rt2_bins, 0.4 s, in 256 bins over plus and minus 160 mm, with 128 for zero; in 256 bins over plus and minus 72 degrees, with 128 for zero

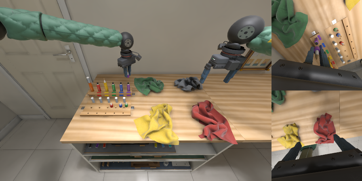R 537 -401 259, 0 0 -100, 0 -100 0, 110. L 736 31 183, 0 0 -100, -71 70 0, 20. Base. Camera 147 -8 531, 77 -2 -64, -3 -100 0

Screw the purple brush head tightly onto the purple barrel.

0 128 129 128 128 128 128 0 129 127 123 128 128 132 255 128 128 128
